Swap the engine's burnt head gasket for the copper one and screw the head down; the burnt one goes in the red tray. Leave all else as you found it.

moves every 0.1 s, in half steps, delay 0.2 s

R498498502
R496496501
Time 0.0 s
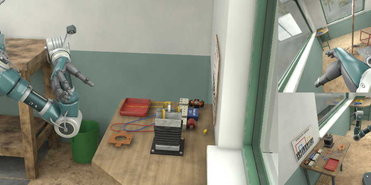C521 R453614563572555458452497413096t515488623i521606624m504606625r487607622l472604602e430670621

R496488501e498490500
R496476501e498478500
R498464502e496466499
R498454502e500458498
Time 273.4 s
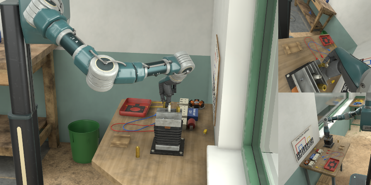C521 R525661646500600499482501598001t515535624i516560625m507543572r490540564l479539558e463610584

R496498503500610500500t503514495m500500497r500500497e430530464
R497498505500610498500m500500497r500500497l500500498e427566501
R496498503500610498500m500500497r500500497l500500498e433580524
R496498503500610498500
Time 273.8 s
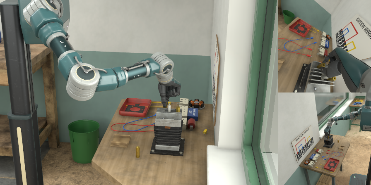C521 R525661646499600500557501582001t514535624i516559625m507544568r490540561l479540555e448617577

R498498502500612498500m500500497r500501497l500501498
R499498504500618498500
R497498505500624500500
R497498505498628500500t504515495m500501498r499501499l500501499
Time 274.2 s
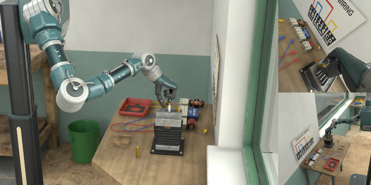C521 R525661646500600501600500507002t514535624i516559625m507544565r491541557l479540552e441630586

R497498505498626500500
R497498505498622500500
R497498507498606500500i502486495r500501499l500501499e542508603
R497496507498566500500
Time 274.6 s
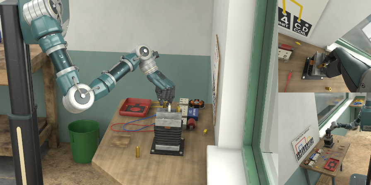C521 R524661646500600501577501436002t514535624i516558625m507545563r490542557l478541552e445641611

hold
R499498504498504502500
R499498504
hold
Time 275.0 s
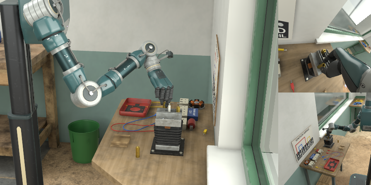C521 R524661647500600501555500416002t514535624i516559625m507545563r490542556l478542551e449640618

R499498504500498500500t503511497i502490497
R499498504500490500500t501503499i501497499
R499498504500474500500t500499500i500501500
R501498504500436500500t500498500
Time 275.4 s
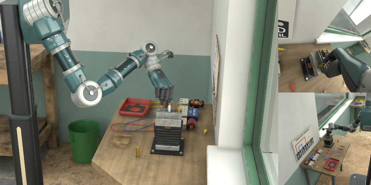C521 R524661647500600501557500418003t514535624i516559625m507545563r490542556l478542551e449640618

R500498502500400500500t500498500i499501500e472482395
R498498498500382500500t500498500i499501500
R498498498500376500500
R498498502500376498500i500501500e484438385
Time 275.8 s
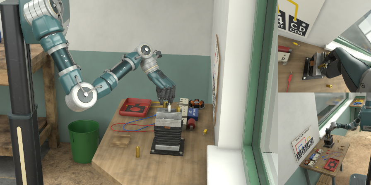C521 R525661647499600500597501475007t514531624i515562625m507545563r490542556l478542551e444637600

R499498504500378498500t500499500m500500502r500499502l500499501
R498500502502384500500t501499500i500501500m500498504r500497503l500500503
R500498502502390500500i500502500m500499507r500499506l500499504
R500498502502392500500t501499500m500500504r500499504l501498506e541436465
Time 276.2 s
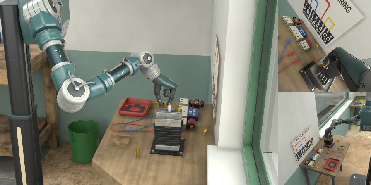C521 R525661647499600499588501547008t514531624i515563625m507544565r490541558l478542552e443624581

R500498502502392500500m499500503r500500503e557430479
R500498500502392500500m499500502r500500502l500500502
R500498500502390500500r500500502l500500502
R497498505502386502500m500500502r500500502
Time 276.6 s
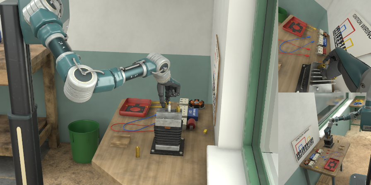C521 R525661646500600499523501597009t515530624i516564625m506543570r490540563l478540558e453612576

R497498505500382502500m500500502r500500502l501499502
R497498505500388500500m500500502r500500502
R497498505500408500500m500500502
R496498503498436500500
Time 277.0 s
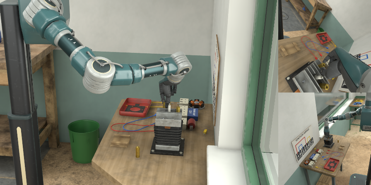C521 R525661647500600500454500589009t515530624i516564625m506543572r490540565l479539560e468609589

R496498501498468500500
Rm500501501
hold
hold
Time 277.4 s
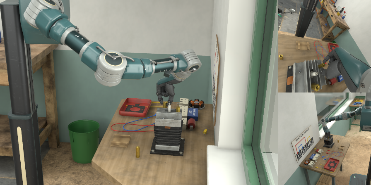C521 R525661647500600500430500572009t515530624i516564625m506543574r490540566l479539560e473607595

R500500502500502500500t500503500i500496500
R500500502500504500500
R498500502500506500500t500503500i500495500
R496498503500510500500t500503501i500498500
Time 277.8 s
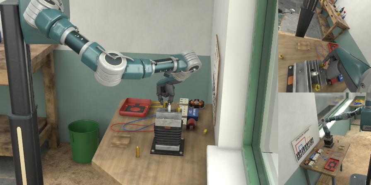C521 R525661647500600500432500573005t515532624i516562626m506544574r490540566l479539560e473607595

R498498500500530500500i500500499e486502478
R498500500498554500500t500499500i500497499
R498500500498586500500t500505498i501491498m500500499r500500499l500500499
R498500500500608500500t501512495i502485495m500500497r500500497l500500497
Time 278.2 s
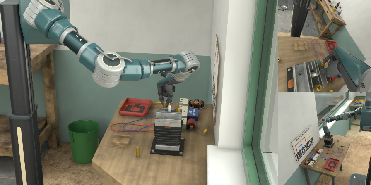C521 R525661647500600499454501589004t515533625i515561625m506544574r490540566l479539560e470608590

R498498498500616498500t502516494i503482493l501500497
R496498501500614498500i503484494m500500497r500500497
R494498503502610500500i503484494m500500497r500500497l501501497e432526464
R495496505502608500500m500500497e429562501
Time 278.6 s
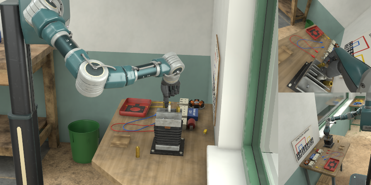C521 R526662646500600499523501597000t513536623i516558625m506544571r490540563l479539557e455612578

R495496505500610498500t505513495m500500497r500500497l500500498e435578526
R495498505500612498500m500500497r500501497l500500498
R495496505500612498500
R495496505500618500500t507514496m500500497r500501498l500501498
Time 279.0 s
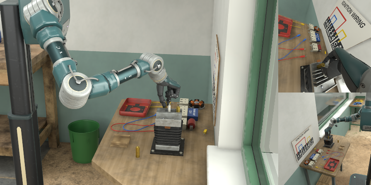C521 R525662646499600500584501554000t512536623i516558625m506544568r490540559l479540554e443624580

R495496507500624500500
R495496509500626500500m500500497r499501499l500501498
R497496509498626500500
R497498509498620500500
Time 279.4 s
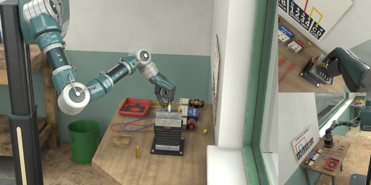C521 R525661646500600501596501473000t513535624i517557625m506544564r490541557l479541552e442637598

R498498510498604500500t507515495i502486495m500501499r500501499e542508601
R498496510498564500500
hold
hold
